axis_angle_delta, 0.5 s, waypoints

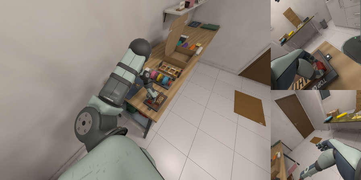R 459 -226 385, 68 65 -33, 61 -75 -24, 81, tips 13 -10 103, 18 89 104, 3 90 105, -11 90 102. L 419 258 38, -18 -4 -98, -20 98 0, 15, tips 12 -21 104, 13 -58 105, 5 -38 53, -8 -36 47. Base. Head 49 51. Camera 102 57 622, 40 47 -78, 76 -65 0

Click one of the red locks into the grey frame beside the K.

right position: 0.0 0.0 0.0
left position: -0.1 0.0 -0.5; gripper: 0.0; thumb: 0.2 -1.7 -0.4; index: 0.1 1.5 -0.5; middle: 0.0 0.0 0.0; ring: 0.0 0.0 0.0
base: 0.0 0.0 0.0
